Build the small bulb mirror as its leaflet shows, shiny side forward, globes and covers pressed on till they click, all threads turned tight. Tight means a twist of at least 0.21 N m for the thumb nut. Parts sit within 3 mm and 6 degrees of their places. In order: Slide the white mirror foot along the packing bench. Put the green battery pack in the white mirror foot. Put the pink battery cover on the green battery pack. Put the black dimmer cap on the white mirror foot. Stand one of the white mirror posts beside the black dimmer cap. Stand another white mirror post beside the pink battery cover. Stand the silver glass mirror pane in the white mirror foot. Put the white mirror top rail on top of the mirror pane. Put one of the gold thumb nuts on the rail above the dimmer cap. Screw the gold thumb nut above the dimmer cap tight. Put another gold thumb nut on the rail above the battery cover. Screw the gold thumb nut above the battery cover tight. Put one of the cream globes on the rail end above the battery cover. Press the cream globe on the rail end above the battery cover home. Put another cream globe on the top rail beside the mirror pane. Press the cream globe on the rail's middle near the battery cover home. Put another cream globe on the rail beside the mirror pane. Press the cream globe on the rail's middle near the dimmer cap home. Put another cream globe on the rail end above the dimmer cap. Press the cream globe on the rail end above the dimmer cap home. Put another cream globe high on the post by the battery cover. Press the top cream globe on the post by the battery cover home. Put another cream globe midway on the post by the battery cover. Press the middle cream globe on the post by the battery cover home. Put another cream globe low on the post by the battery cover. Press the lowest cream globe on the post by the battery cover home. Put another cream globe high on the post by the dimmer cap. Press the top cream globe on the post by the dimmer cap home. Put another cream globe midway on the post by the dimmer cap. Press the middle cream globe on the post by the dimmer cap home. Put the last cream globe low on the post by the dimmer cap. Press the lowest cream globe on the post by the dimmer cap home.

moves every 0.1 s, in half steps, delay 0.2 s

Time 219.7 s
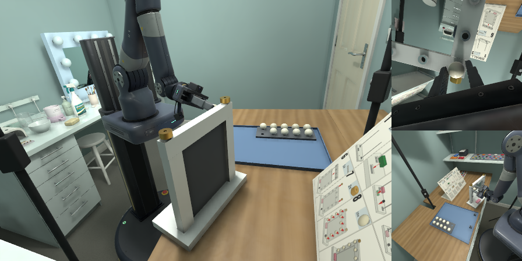C525 R511550391566523429555550567040e470452433

hold
R486494514
R464488539501498502500
R454486545500498511500
R464488532501498523500
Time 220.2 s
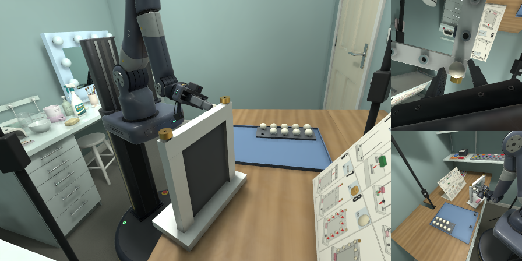C525 R510550391566523429555550567044e470451434

R474486515500496532500
R475480502501496534500
R479478491503496533500
R488476481506494534500
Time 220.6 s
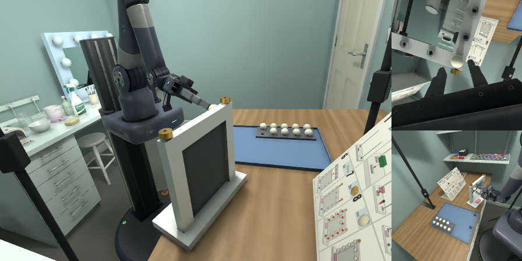C525 R502547398563533430545558568044e457443445

R494478474507492534500
R498480473511490532500
R503484475515486531500
R502486473518484529500
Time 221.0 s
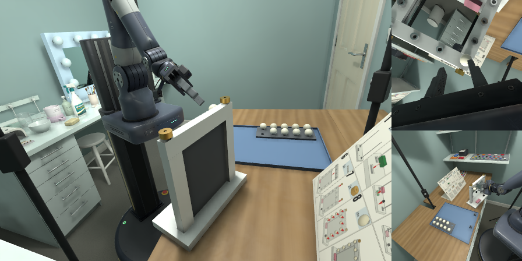C525 R499542395556551434526565572044e436438460

R500490474520484527500
R504492477520480522500
R508494482521476519535
R508494482521476519500
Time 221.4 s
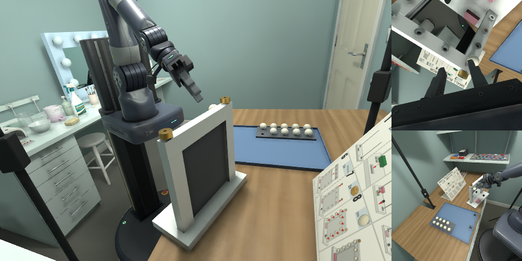C525 R500538389549569448503559581044e431438465

R506494482522476517500
R507494484522474512500
R509496485522472511500
R510498487521472509500
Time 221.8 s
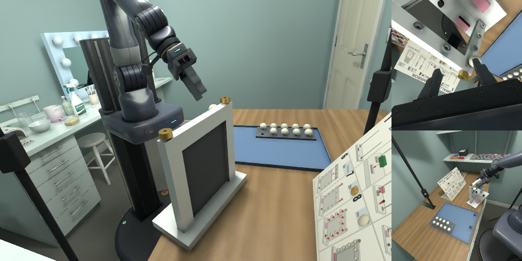C525 R502537385546583469480544588067e435438459

R511498489522472506500
R511500491523472504500
R512502493522470502500
R511506495522470502500
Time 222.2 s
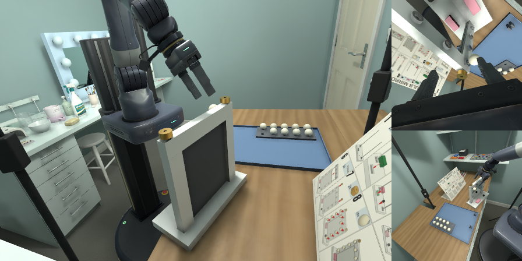C525 R504536382544589493459527587079e441439449

R511508500522470500500
R510510504521472498500
R508512510521472498500
R507512512523472497500
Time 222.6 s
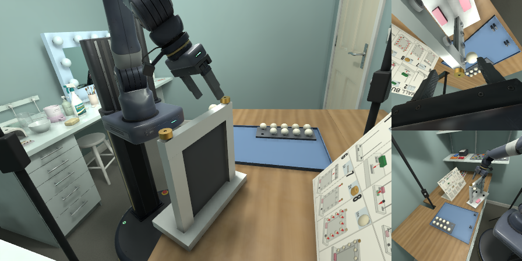C525 R507537381542589518440513579079e447443436

R509516516521478498500
R513528521514484498500
R512528519506492500500
R507516512504496498500
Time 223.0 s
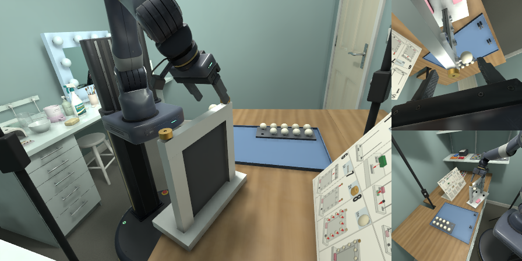C525 R509540384537584540425501566079e452449425

R502504504
R498500501500500500500
hold
hold
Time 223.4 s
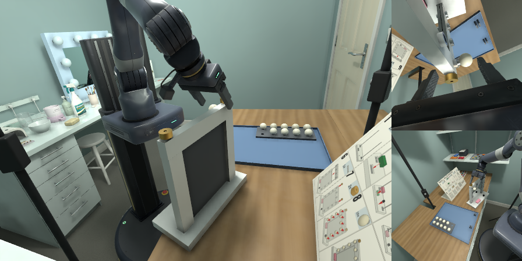C525 R511544386536582545422500563079e455451422

hold
hold
hold
R496498502
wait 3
R506512508
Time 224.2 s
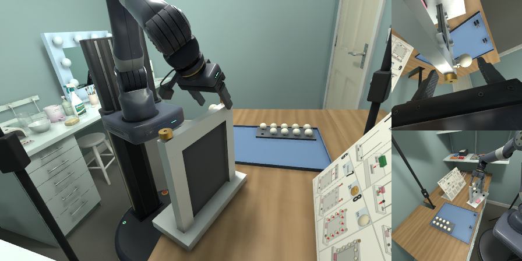C525 R510544387536582545422500563079e455450423

R511526517
R515532520499498498500
R512530519
R506518510
R500504504500500500472
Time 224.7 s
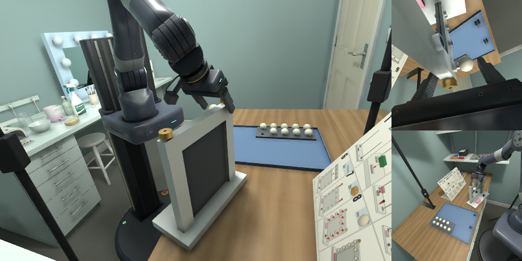C525 R513549389536582545422500563079e456451422

R498498501
hold
hold
hold
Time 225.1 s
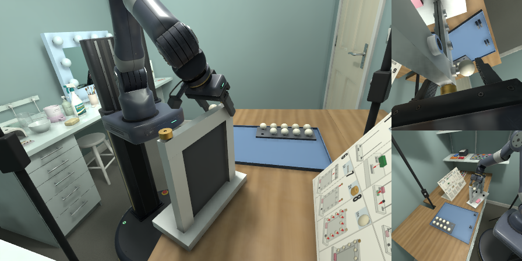C525 R514551391536582545422500562068e457452422

R496500502500500500500
hold
R496498502501500502500
R496498502502500504500
R497498503502500504500
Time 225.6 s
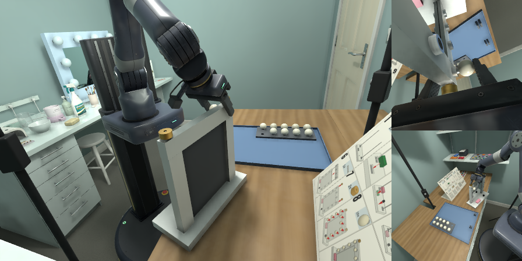C525 R514551391536582545422500563063e457452422

R497498503504500505500
hold
R496498502502500504517
R496498502501500502500
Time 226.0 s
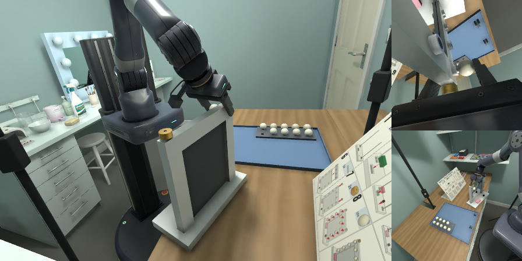C525 R514551391534582546422497563062e458452421

R496498502500500500500
hold
R498500501
hold
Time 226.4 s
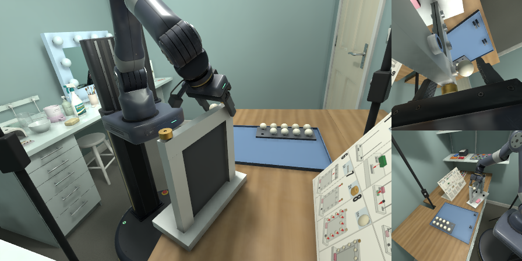C525 R514551391534582547422496563080e458452421

hold
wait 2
R487468484
R474436468
R471420462497502503500
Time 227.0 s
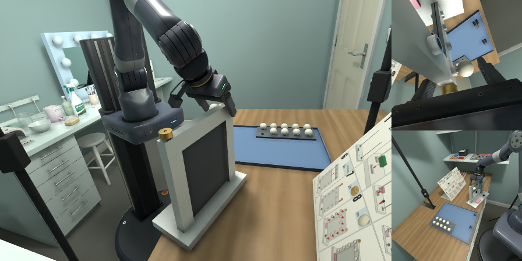C525 R513551390533582547422496562079e458452421

R483424475495504509500
R518444508492506512500
R555476544488508513460
R571502564488508513460
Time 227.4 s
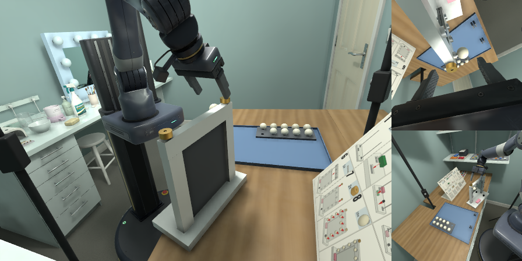C525 R509534384531585543424495564079e453449424

R570518566488510513463
R569528567488510513500
R567532568488508513500
R567536568486508514500
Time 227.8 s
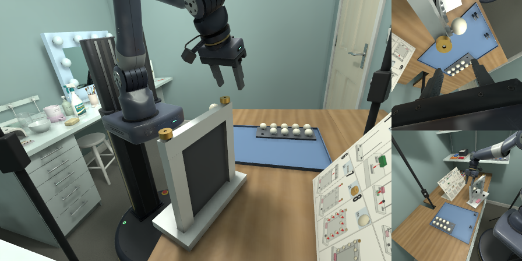C525 R525536397524591533429493570053e458447434

R565538564488510513500
R563540565488510513500
R563542565488508513500
R562544566488508513500
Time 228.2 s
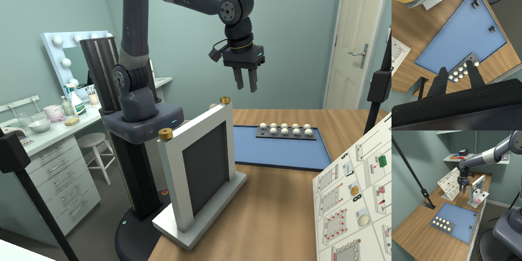C525 R540544412515596523435492575038e466448439

R560546562488510513500
R561550564488510513500
R560552562488508513500
R556554562488508513500
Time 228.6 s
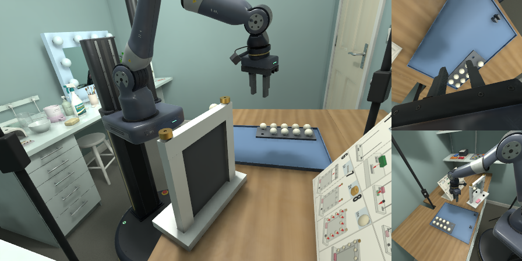C525 R553555426505599513441493580038e479453444

R552554559487508512500
R551558557487508512500
R551562555488510513500
R547570556488510513500
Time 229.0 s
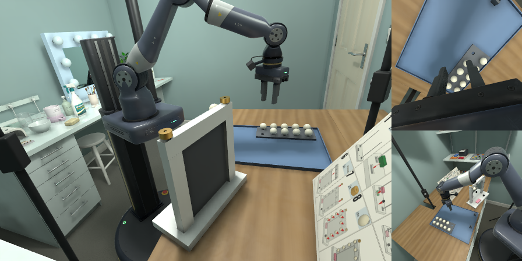C525 R566567440495600503447495584038e495464451

R542572550488508513500
R533578543488508513500
R523582534490508513500
R510570520491506510500
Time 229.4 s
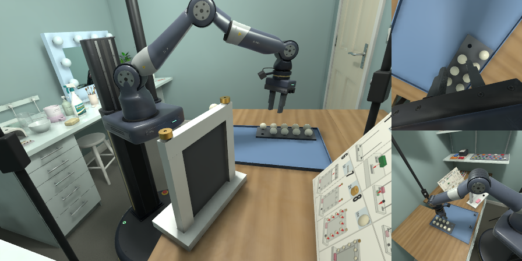C525 R577583452484599494453497588038e510481458

R499556507494504507500
R494534502497504503500
R496512502498502501500
R498500501
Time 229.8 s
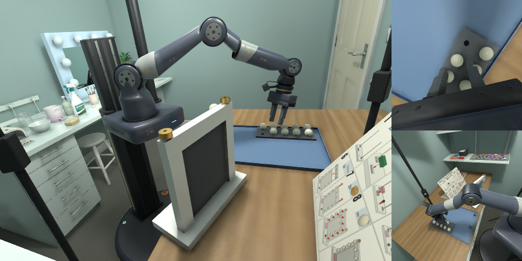C525 R578598456476596490457499590038e518498462

hold
hold
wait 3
R496496500
hold
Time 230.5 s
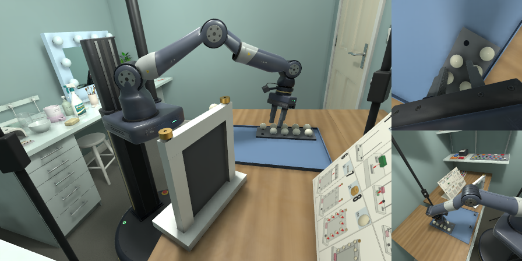C525 R578599456476596489458500591038e519500463

R497498499
hold
hold
R490518497
R485540495
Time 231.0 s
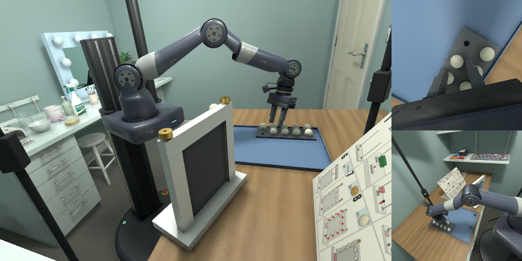C525 R578598456476596489458500591038e519499462

R484546493
R488536496499498498500
R493520499
hold
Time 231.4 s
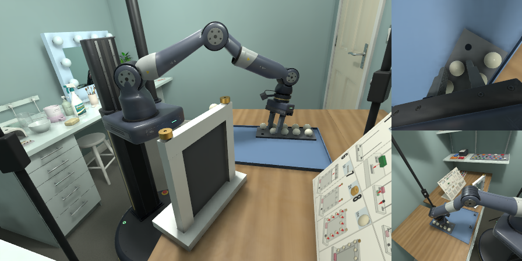C525 R576607454476596489458500591038e519502462

hold
R497496499500500500462
hold
hold
hold
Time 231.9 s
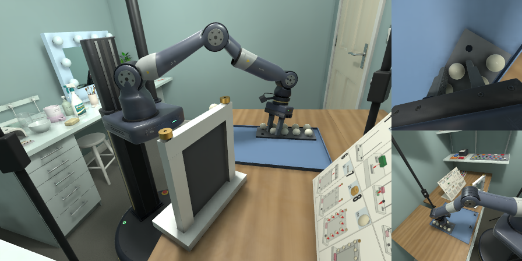C525 R576608454476596489457500590038e520503462

hold
hold
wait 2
R498468501
R498438501
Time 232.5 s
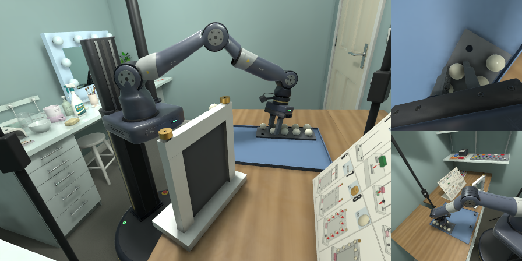C525 R576608454476596489457500590028e520503462

R497424499500500496500
R497426497501500491500
R495420493501498480500
R493416488499496470500
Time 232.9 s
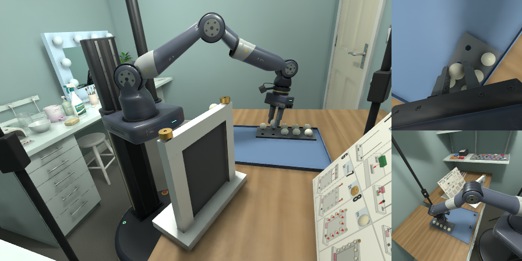C525 R576596454479597489457501590028e517495462

R487416484498496464500
R482420482500496463500
R478420477500498463500
R472422473498498464500
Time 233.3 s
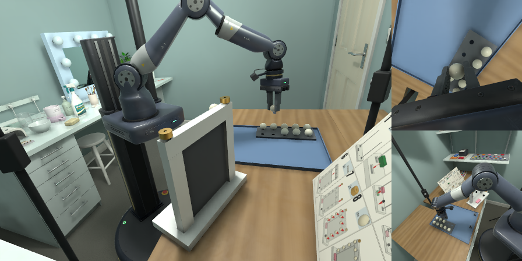C525 R574578451502599488456511589028e505474461

R464428471497498467500
R458430467498500464500
R453434463497502462500
R449440460496504463500
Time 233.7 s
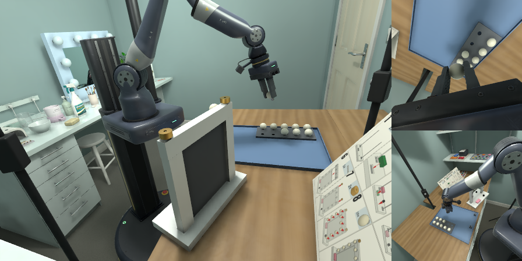C525 R568562445529595488459524588028e487456459

R444444458494506466500
R441450455494506466500
R434454449494508466500
R429460447493510466500
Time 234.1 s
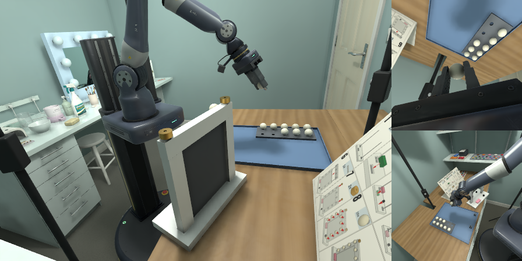C525 R557549437553583484471536589028e466444458

R429466447493512466500
R428472445492514469500
R424476441490516471500
R417480435488520470500
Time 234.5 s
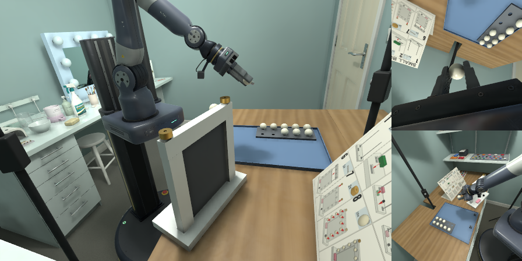C525 R542541426571566476488545588028e448439458

R414486432489522472500
R413492430489524474500
R415498429490526476500
R412506428491530478500
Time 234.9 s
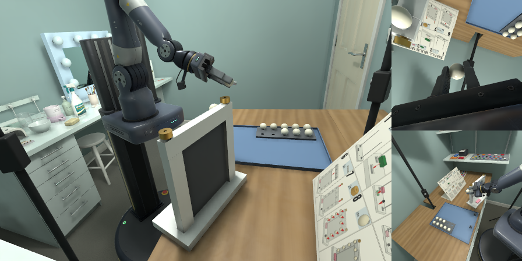C525 R524537412579547460512552585028e440438459

R417514428492530481500
R418522426493530483500
R426532425494530485500
R435540427495528487500
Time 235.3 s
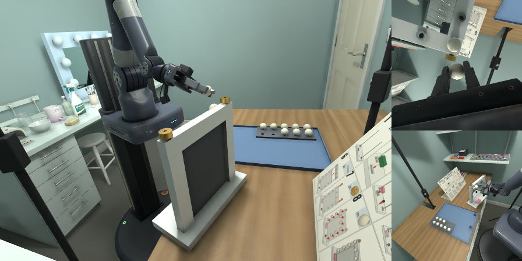C525 R505539396575531442537553576028e444439451

R462544440496520491500
R486540456499510492500
R496528476
R498514490499502498500
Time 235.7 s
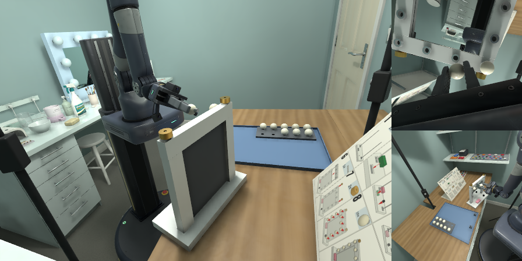C525 R494547382566523429554551567028e454448428

R499504498
hold
hold
hold
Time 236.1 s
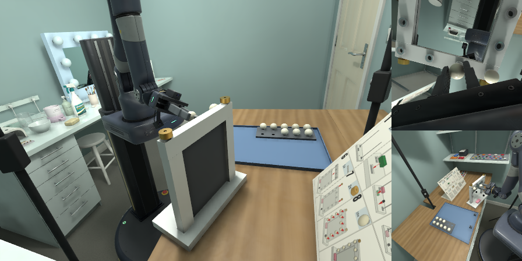C525 R494550380566522428556551566028e457453420

hold
R500500500
hold
R500500500
hold
R500500500
hold
R510500492499500498500
R519498483
R519498483
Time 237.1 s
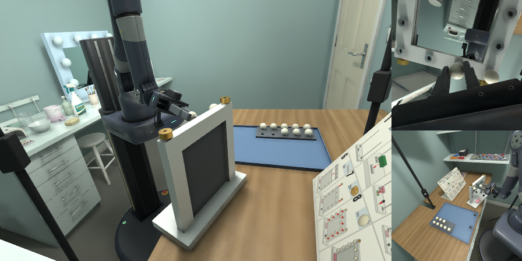C525 R495550380566521428556550566028e457453420

R511498491
R507498495
hold
R498500501
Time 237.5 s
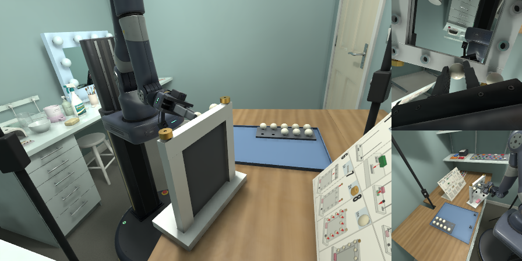C525 R498550377566521428556550566028e459453420

hold
R498500501
hold
R500500500502500499508
R503500497
R505500496
hold
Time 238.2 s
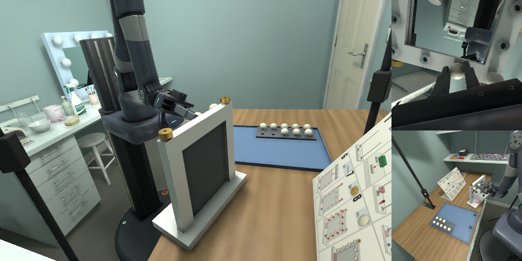C525 R499550377566521428556550566028e459453420

hold
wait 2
R500500500500500500516
hold
hold
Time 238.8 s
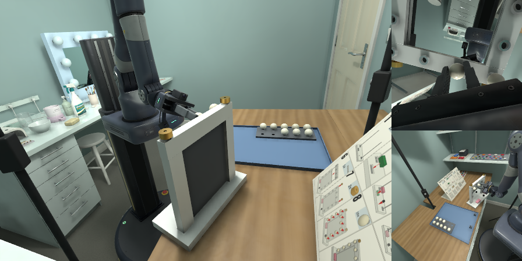C525 R499550376566521428556550566028e459453420

hold
hold
hold
R489496511
R467490535499500503500
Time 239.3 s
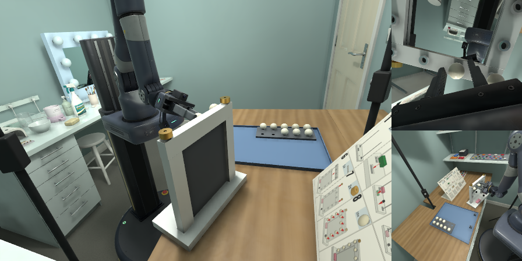C525 R499550376566521428556550566044e459453420

R458486545497498510500
R471486534496496523500
R488488513496496532500
R498486501495494535500
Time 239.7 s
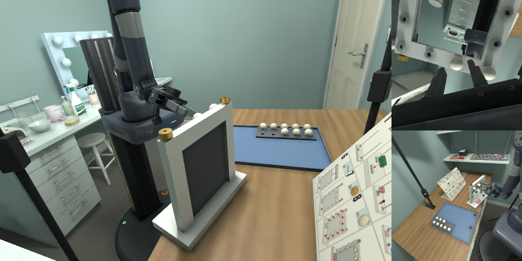C525 R493548383565524428553554566044e456450423

R503484497495492535500
R504484494495492536500
R506484493497492536500
R505484491497490536500
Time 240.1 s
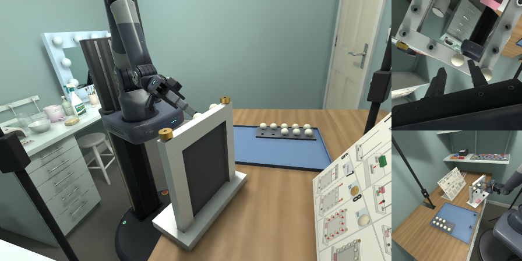C525 R493545383561538430533568565044e447442440

R507486491499488535500
R507488491501488534500
R507488491504488535500
R507490491506488534500
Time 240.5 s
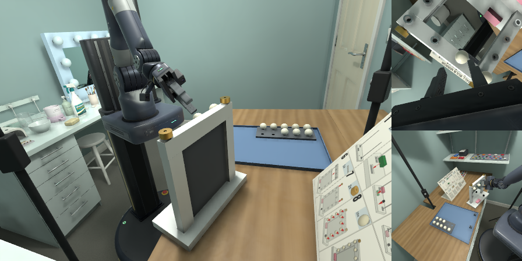C525 R494542381554552434508575566044e439438454

R507490491509488533500
R507490491511488532500
R507492491511486532535
R508492493513484531500
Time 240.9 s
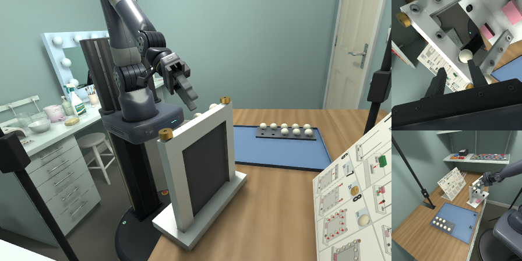C525 R496540379544568441483571569044e435438459

R506494493516484528500
R506492493516484528500
R506492493518484527500
R506494493520484527500
